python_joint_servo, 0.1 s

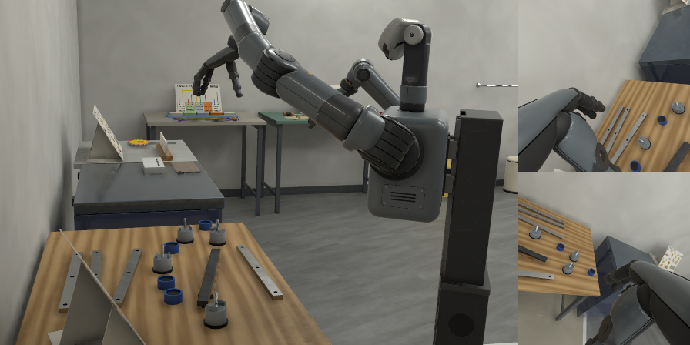R joints -26 63 66 130 87 -97 12, 350 -495 437, 0 0 -100, 100 0 0, 96, tips 17 -13 122, 29 106 123, 6 107 125, -18 107 121. L joints 116 29 -66 56 -102 91 -129, 597 -98 567, 0 0 -100, -100 0 0, 96, tips 17 13 122, 29 -106 123, 6 -107 125, -18 -107 121. Torso joints 735. Base. Camera -31 1485 712, 30 -93 -22, -95 -31 3
right.servo_j([-0.452, 1.106, 1.144, 2.276, 1.519, -1.701, 0.203])
right.gripper.move(0.096)
right.move_thumb(0.017, -0.013, 0.122)
right.move_index(0.029, 0.106, 0.123)
right.move_middle(0.006, 0.107, 0.125)
right.move_ring(-0.018, 0.107, 0.121)
left.servo_j([2.019, 0.503, -1.151, 0.970, -1.781, 1.594, -2.253])
left.gripper.move(0.096)
left.move_thumb(0.017, 0.013, 0.122)
left.move_index(0.029, -0.106, 0.123)
left.move_middle(0.006, -0.107, 0.125)
left.move_ring(-0.018, -0.107, 0.121)
torso.move(0.735)
base.move(0.000, 0.000, 0.000)

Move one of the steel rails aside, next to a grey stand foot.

right.servo_j([-0.458, 1.085, 1.107, 2.313, 1.503, -1.671, 0.206])
right.move_thumb(0.017, -0.012, 0.122)
right.move_index(0.029, 0.105, 0.124)
right.move_middle(0.006, 0.105, 0.125)
right.move_ring(-0.018, 0.105, 0.121)
left.servo_j([2.019, 0.504, -1.151, 0.971, -1.781, 1.594, -2.252])
